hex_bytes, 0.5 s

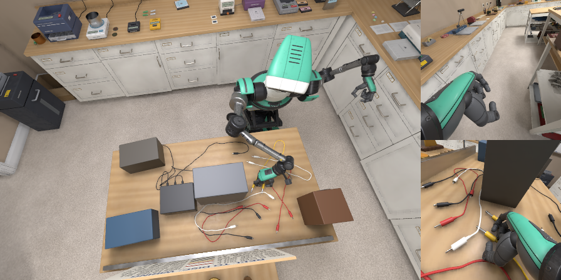R 246 1114 218, 0 92 -40, -100 2 5, 14, tips 17 26 106, 17 67 107, 6 44 74, -10 40 66, -21 39 60. L 834 966 700, -36 88 -31, -66 0 75, 14, tips 17 -26 106, 17 -68 108, 6 -43 74, -10 -40 66, -22 -39 59. Base. Camera 1110, -5 90 43, 100 5 0

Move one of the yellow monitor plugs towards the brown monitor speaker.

80D8037E5800800800F1E7F783E8038057907F9800800800800800800800800800800800800800800800DA5800800800800800800800800800800800800800800800800800800
